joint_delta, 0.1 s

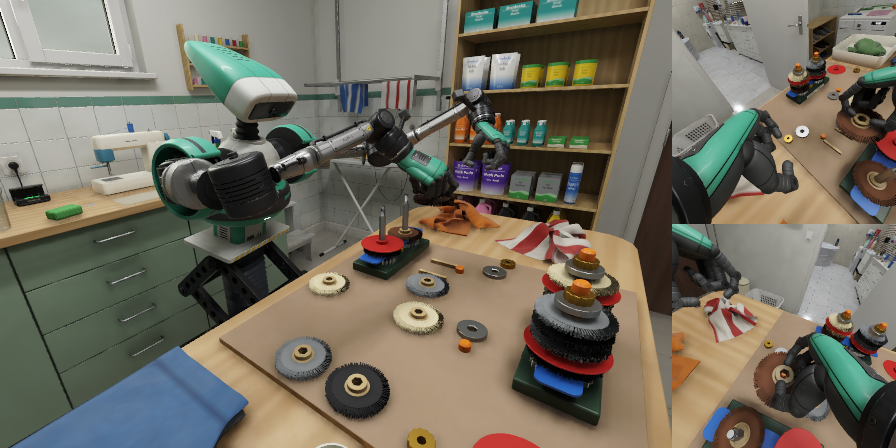R joints 106 23 -80 96 63 -74 90, 568 73 190, 6 42 -91, 99 -11 1, 14, tips 17 26 107, 18 66 108, 6 45 63, -10 42 56, -22 42 51. L joints 95 33 -44 48 91 -91 -10, 645 222 230, -23 -36 -91, -83 55 -1, 24, tips 16 -20 107, 16 -74 108, 6 -43 74, -10 -40 66, -21 -39 60. Torso joints 215. Base. Camera 734 -709 413, -46 82 -35, 88 48 -3

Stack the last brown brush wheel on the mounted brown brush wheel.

R515487519516523471505486t500506497i501492496m500500500r500500500l501500500 L500500500499500500500501t501500500i500500500m500500500r500500500l500500500 B500500500
